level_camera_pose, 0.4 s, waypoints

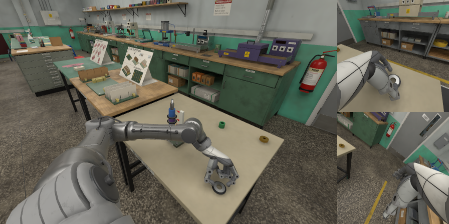R 599 203 21, 0 100 0, 75 0 66, 104, tips 9 -10 133, 25 112 135, 7 113 135, -11 113 131. L 191 525 332, -3 85 -53, -100 0 6, 25, tips 15 -22 122, 17 -80 123, 7 -47 80, -11 -43 71. Base. Head 49 32. Camera 1310, 0 53 85, 100 0 0
R650551255500600500575500566104t500500500i500500500m500500500r500500500 L548631333497585447400500506025t500500500i500500500m500500500r500500500 B500500500 E500500

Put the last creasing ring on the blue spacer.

L547634333497585447400500506018t501495500i501505500 E499500
